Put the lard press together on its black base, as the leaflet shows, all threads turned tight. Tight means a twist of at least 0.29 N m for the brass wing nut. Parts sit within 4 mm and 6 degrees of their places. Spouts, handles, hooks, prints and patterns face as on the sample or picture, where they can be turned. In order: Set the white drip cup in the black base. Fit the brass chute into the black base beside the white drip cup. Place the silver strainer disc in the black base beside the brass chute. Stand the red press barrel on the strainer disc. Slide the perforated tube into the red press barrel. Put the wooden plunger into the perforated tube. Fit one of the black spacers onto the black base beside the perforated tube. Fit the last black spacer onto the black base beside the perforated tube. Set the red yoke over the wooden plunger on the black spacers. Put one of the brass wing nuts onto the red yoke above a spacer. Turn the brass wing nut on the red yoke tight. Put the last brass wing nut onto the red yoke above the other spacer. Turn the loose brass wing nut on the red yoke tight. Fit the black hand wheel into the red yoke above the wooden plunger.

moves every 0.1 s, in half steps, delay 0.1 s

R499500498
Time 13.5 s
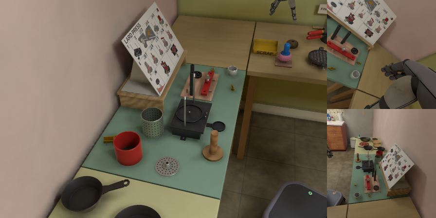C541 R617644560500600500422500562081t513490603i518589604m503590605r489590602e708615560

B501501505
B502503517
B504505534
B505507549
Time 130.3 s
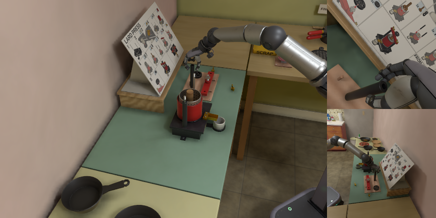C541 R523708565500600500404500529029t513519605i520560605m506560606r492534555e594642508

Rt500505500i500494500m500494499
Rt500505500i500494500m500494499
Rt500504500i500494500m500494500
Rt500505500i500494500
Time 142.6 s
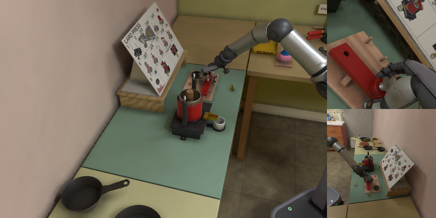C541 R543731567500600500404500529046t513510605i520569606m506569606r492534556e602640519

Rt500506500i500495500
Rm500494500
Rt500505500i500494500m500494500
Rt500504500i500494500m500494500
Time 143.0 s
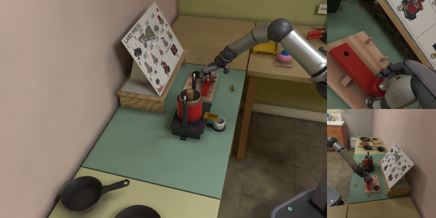C541 R543731567500600500404500529034t513516605i520563606m506562606r492534556e602640519

Rt500505500i500494500m500494500
Rt500505500i500493500m500494500
Rt500507499i500496499m499496499
Rt502520494i499490497m499491496r500500498
Rt503532487i498484494m499485492
R501494497t504534485i498482494m499483492r500500497
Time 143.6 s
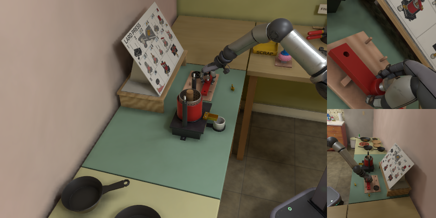C541 R543731567500600500404500529026t513520605i520558606m505558606r492534555e602640519

R497474495t504535485i497481494m499482493
R490448492m499482493r500500498
R469418481r500500498
R450398470r500500498
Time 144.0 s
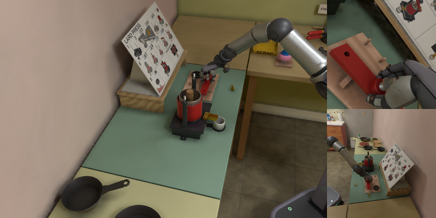C541 R542727566500600499404500529025t513520605i519558606m504557606r492534552e601637514

R434394456
R426400447i499481493m501483492r500500498
R424410439e463500426
R426416431e467504429
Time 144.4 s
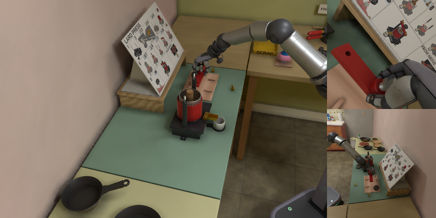C541 R530710559500600500404500529025t513520605i519558606m505557606r492534550e596635501

R432420422t503535484r500501498e472504430
R437420415
R448422407
R459424401
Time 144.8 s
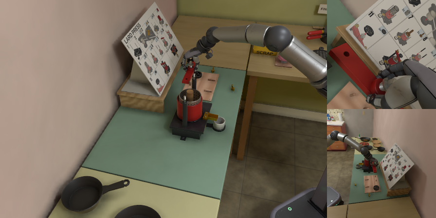C541 R517697545500600500404500529025t513520605i520557605m506557606r492535548e592635488

R471426395t503535485r500501499
R483428390
R495434387
R506440385e524482414
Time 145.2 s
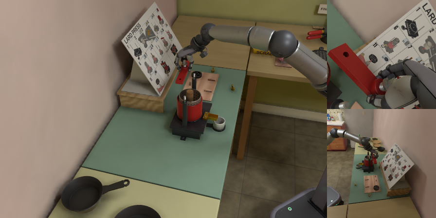C541 R512685527500600500404500529025t512520605i520557605m506557606r492535547e594631475

R517450385
R524466392
R525494416
R520518445
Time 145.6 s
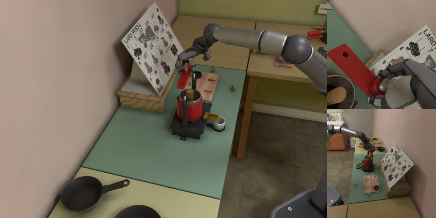C541 R514678507500600500404500529025t512520605i520557605m506557606r492536547e600628460

R512522474
hold
hold
hold
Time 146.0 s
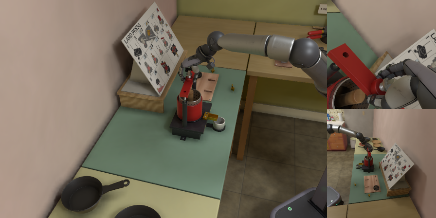C541 R516682502500600500404500529025t512520605i520557605m506557606r492536547e601628457

hold
hold
R504492500t505535485i498482494r500501500
R507492500
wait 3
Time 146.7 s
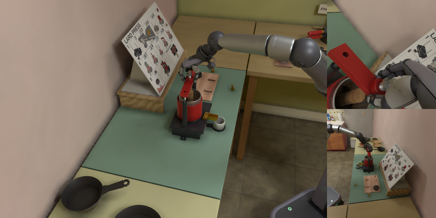C541 R516682502500600500404500529025t512520605i520557605m506557606r492536547e601628457

hold
R503496498
R504498500500502500500
R504500500500504500500
R504502500
R504508500
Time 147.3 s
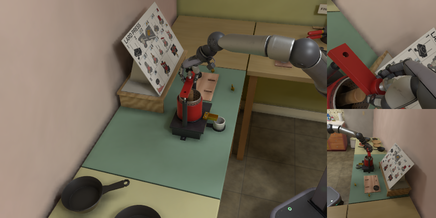C541 R516682502500600500405500530025t512520605i520557605m506557606r492536547e601628457

R504514500
hold
hold
hold
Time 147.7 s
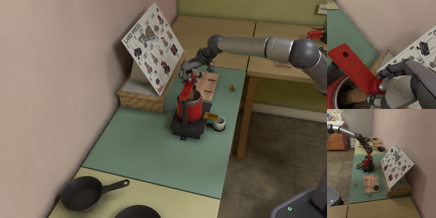C541 R516685502500600500405500531025t512520605i520557605m506557606r492536547e601629457

hold
R503508498e495508496
R503522498
R503530498
R503522498
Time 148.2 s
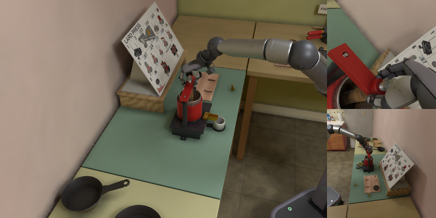C541 R516689502500600500405500531025t512520605i520557605m506557606r492536547e600630456

R504510500
hold
hold
Rt506535485
hold
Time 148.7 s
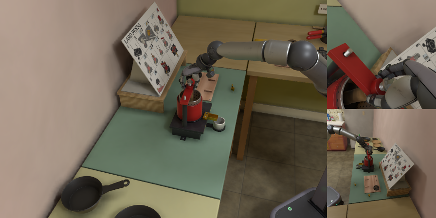C541 R516691502500600500405500530025t512520605i520557605m506557606r492536547e599630457

R502498499t504528490i498486495m499486494
Rt501510498i499495499m500495499
Rt499499500i500501500m500501500
Rt499498500i500502500m500502500
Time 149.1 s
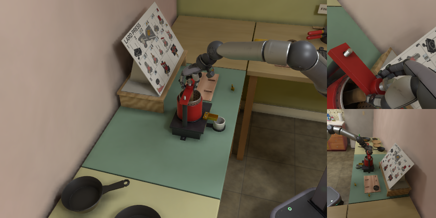C541 R516691502500600500405500530026t513519605i520558606m506558606r492536547e599630457

Rt500497500i500503500m500503500
Rt500497500i500504500m500504500
Rt500490499i500511499m500511499r500499504
Rt500492499i500509499m499509499r500497505
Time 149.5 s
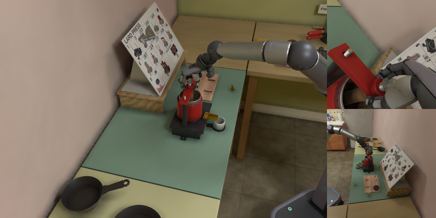C541 R516691502500600500405500531034t513515605i520562606m506562606r492536547e599630457

Ri499506500r500498506
Rt500499500r500499505
R503494498
R503472498r500500502
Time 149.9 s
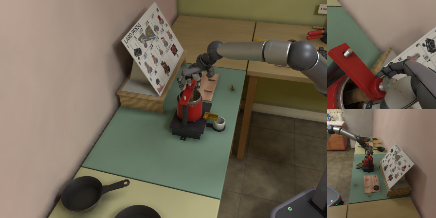C541 R516691502500600500405500531049t513508604i520570605m505570605r492534554e599630457

R503448498
R502432499r500500501
R503430501
R503452501
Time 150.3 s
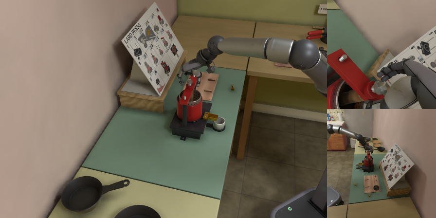C541 R516683502500600500405500530049t513509604i520570605m505570605r492534555e601628457

hold
R502492499
hold
hold
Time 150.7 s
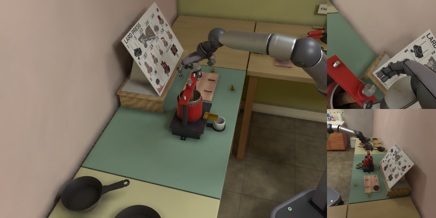C541 R516678503500600500405500530049t513509604i520570605m505570605r492534555e601628457

hold
hold
hold
R501500497
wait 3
R509488514500508500500t500498500i500502500m500502500
R519482533500516500500
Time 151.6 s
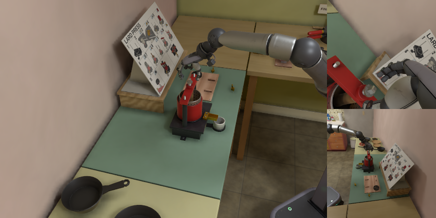C541 R516679502500600500405500531049t513509604i520570605m505570605r492534555e601628457

R530492559500528500500e494504499
R541510580500536500500e491508501
R549530589500542500500e487512501
R556542592500544500500
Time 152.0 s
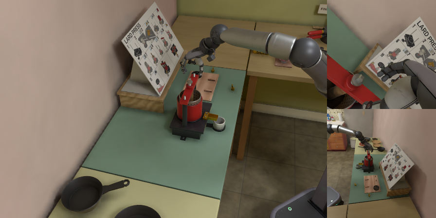C541 R521678513500600499412500547052t512507604i520572605m505572605r492534555e600629458

R561548589502546499500
R566552586502546499500
R570554581502544499500
R574556579500544500500e479520511
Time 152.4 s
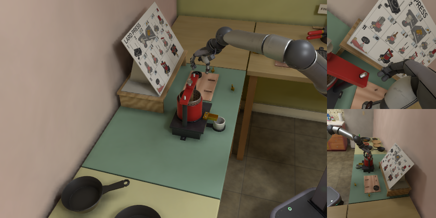C541 R532687529500600499428501569052t512507604i520572605m505572605r492534555e597631459

R579558576500544500500e476524511
R581560572502544499500
R585562567502544499500
R589564562502546499500
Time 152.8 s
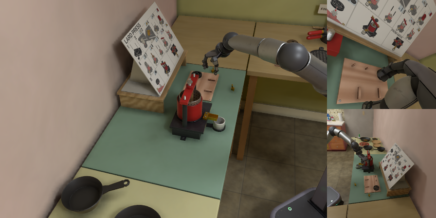C541 R546698543500600499449501586052t512507604i520572605m505572605r492534555e593635461

R591568558500546500500
R592570553500544500500e474528526
R591576547500542500500e474530530
R587578540502538499500e475530535
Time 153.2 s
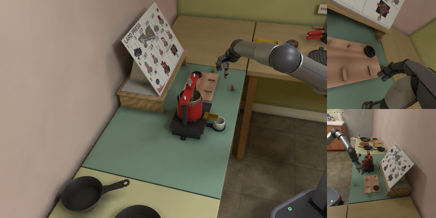C541 R562711554500600499475501597052t512507604i520572605m505572605r492534555e589639466

R568574528502530499500e480526536
R548564519502520499500e484520531
R526542507500512500500
hold
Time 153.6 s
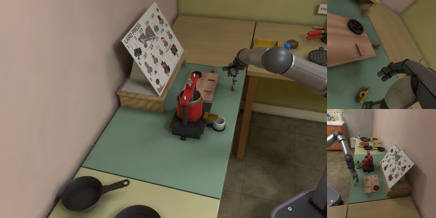C541 R573724559501600500492500600052t512507604i520572605m505572605r492534555e586643472

hold
R502498499
hold
R502502499
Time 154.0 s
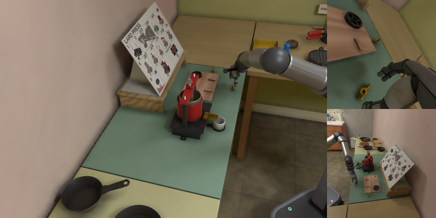C541 R574725559500600500494500600052t512507604i520572605m505572605r492534555e586644472

R503518501
R503538501501500502500
R501550502
R501550502
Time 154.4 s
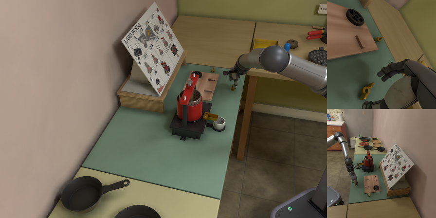C541 R574730560500600500494500600052t512507604i520572605m505572605r492534555e586643476

R502532499
R501514497
hold
hold
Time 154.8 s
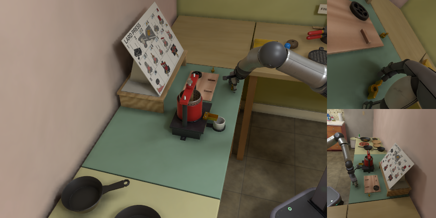C541 R574735560500600500494500600052t512507604i520572605m505572605r492534555e586643480

hold
Rt500505500i500496500m500496500
Rt500506500m500495500
Ri500496500m500495500
Rt500505500i500495500m500495500
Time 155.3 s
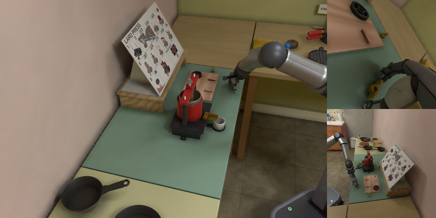C541 R574735560500600500494500600044t513511604i520568606m505568605r492534555e586643480

Rt500504500i500495500m500495500
Rt500504500i500495500m500495500
Rt500504500i500495500m500495500
Rt500504500i500494500m500495500
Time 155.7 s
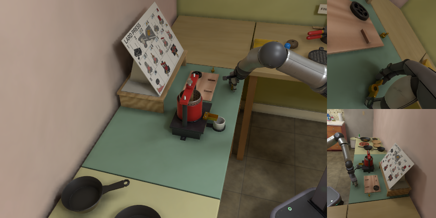C541 R574735559500600500494500600035t513515604i520563606m505562605r492534555e586643480

Rt500499500i500494500m500495500
Ri500494500m500495500
Ri500494500m500495500
Ri500493500m500495500
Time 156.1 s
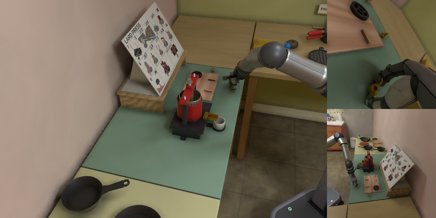C541 R574735560500600500494500600030t512514605i520557606m505557605r492534555e586643480

Ri500493500m500495500
Ri500493499m500495500
Ri500492499m500495500
Ri500493500m500494500
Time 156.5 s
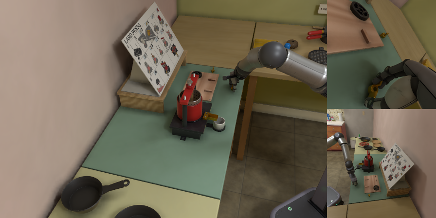C541 R574735559500600500494500600024t512514605i520549606m505551606r492534555e586643480

Ri499499500m500494500
Rm500494500
Rt501509499i499495498m500498498
Rt501515498i499492498m500497497r500500498
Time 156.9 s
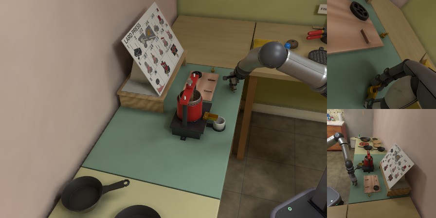C541 R574735559500600500494500600023t512512605i520547606m505547607r492534555e586643480

R500496500t501520497i498490497m500495496
R494476502500496500500m500494497r500500497
R481452503500490500500
R453430504502478499500i498492498m499490496r500500498
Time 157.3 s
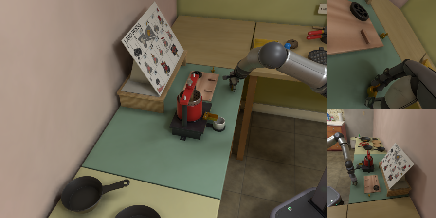C541 R573733560500600500493500600017t512517605i520544606m505549606r492534553e586643478

R428420505502466499500m499489495r500500498
R409424506500458500500e508486497
R402430505500454500500r500500498e507486512
R400438502500454500500e506488520
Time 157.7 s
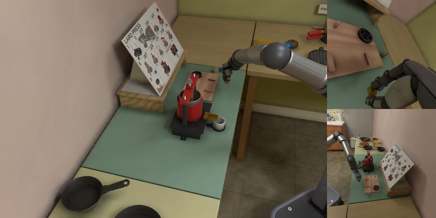C541 R560720561500600500472500596016t512517605i520543606m504548606r492534551e587640476

R398442496501454502500r500500498e506490525
R399446490501454502500
R400448488501454502500
R401448482500454500500t500515496i499493497r500501499
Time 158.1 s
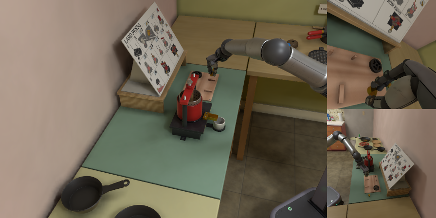C541 R542710560500600500446500584016t512517605i520543606m504548606r492534549e588639480

R404450475500454500500
R407452464500454500500
R408452456499452503500t501514497i497492497r500501499
R416452446499454503500i499497499m500487493e497508521
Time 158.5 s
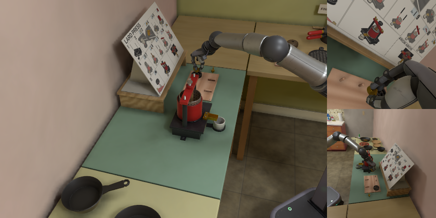C541 R524702556501600500425500566012t512519604i519538604m504549607r492535548e588640486

R423450438499454503500
R432452427500454500500t500510498i499499499
R442452416500454500500
R454452408500454500500
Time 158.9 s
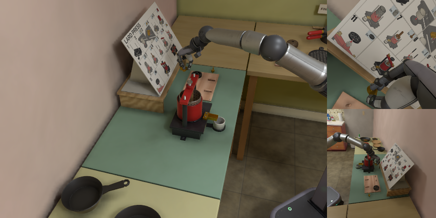C541 R510693544500600500409500542012t512519604i519538604m505549607r492536547e588640487

R465450404500454500500i500499500
R477450401500452500500
R488452399498452501500
R497454398498454501500e515474474
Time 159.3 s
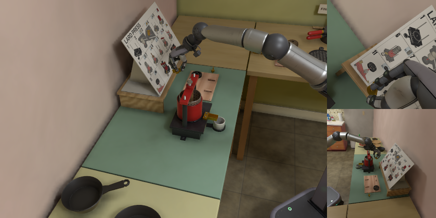C541 R504685527500600500401500514012t512519604i519538604m505549607r492536547e590637485

R503456396500454500500
R509458398500454500500t501508499i500501500m500488493
R514460399500454500500
R520466400500454500500
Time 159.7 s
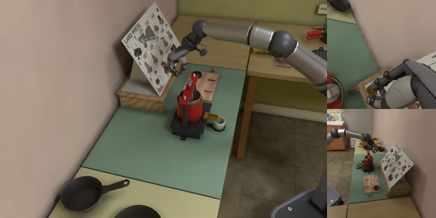C541 R504678509500600500401500485013t512518604i519538604m506549607r492536547e593632480

R523472398500454500500t500510498
R526486399500454500500
R527502405500456500500t500507499i501502501m498492496e519484474
R524524426498464501500r500500501e511490476
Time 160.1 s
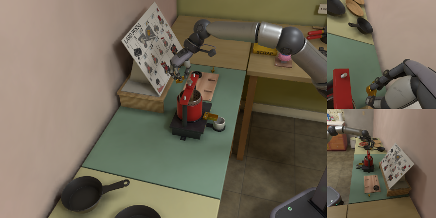C541 R508674491500600501409500458014t512517604i519539604m506549606r492536547e597627476

R518540451497476499500t501507499i500499500e504498483
R510534475e500500493
R505518490500496500500e499502498
hold
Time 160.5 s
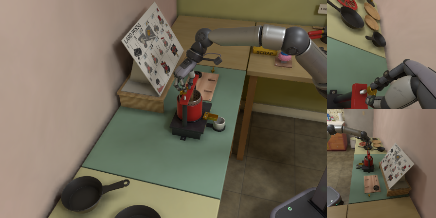C541 R510680483500600500416500446014t513517604i519539604m504549606r492536548e598627473

hold
hold
R504498502490500506500
R506500506481500515500
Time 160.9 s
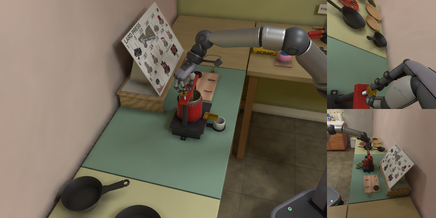C541 R510680483499600500416499445014t513517604i519539604m504548606r492536548e598627474

R508502509475500520500t499506499r500500501
R508502509477500519500
R506504506484498512500
R503506501
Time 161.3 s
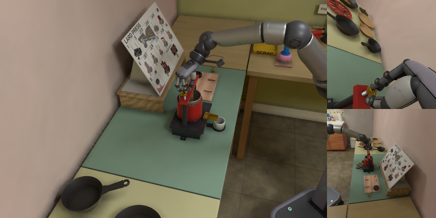C541 R511681484489598486417483447014t513517604i519539604m504548606r492536549e601623481

R502508499
R502506496
R503506498
R502506499
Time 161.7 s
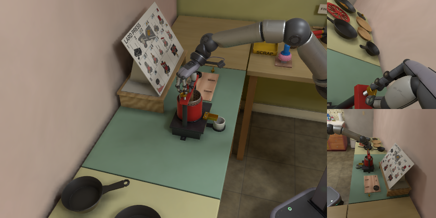C541 R511682484488598484418481446014t513517604i519539604m504548606r492536549e601624482

hold
hold
hold
hold
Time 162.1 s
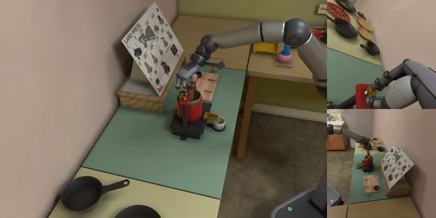C541 R511683484488598484418481446014t513517604i519538604m504548606r492536549e601624482

R503506501500502500500
R503514498500506500500
R503514498500518500500
R503506498500532500500t498508499m500491496r500500499
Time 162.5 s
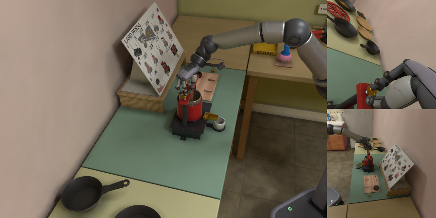C541 R511685484488598484417481448014t513517604i519539604m504548606r492536549e601623482

R503502498500540500500t498508499m500492496
R503502498500544500500t502510498i499499499m501494497
R503502498500544500500t503512498m500493497e518488446
R503502498500546500500t503513498i499498499m500492497r500500499
